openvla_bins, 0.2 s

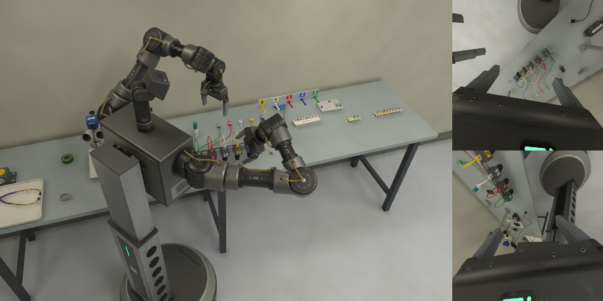R 68 -4 1698, -54 39 75, 20 92 -34, 110. L -50 -189 1714, 0 72 69, -77 -44 46, 110. Base. Camera 2349, -1 -72 -69

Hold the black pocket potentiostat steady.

128 128 128 128 128 128 255 128 128 128 128 128 128 255 151 129 152
